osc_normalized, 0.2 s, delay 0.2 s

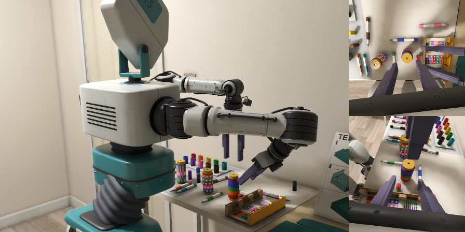R 415 -183 100, 0 71 -71, 100 0 0, 58. L 413 -121 173, 0 1 -100, 13 -99 -1, 48. Base. Camera -676 -1018 618, 65 73 -20, 74 -67 -4

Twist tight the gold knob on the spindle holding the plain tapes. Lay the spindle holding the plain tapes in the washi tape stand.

[-0.004, 0.032, -0.037, 0.000, 0.000, 0.000, 0.10, 0.000, 0.001, 0.000, -0.012, -0.003, 0.003, 0.24, 0.000, 0.000, 0.000]
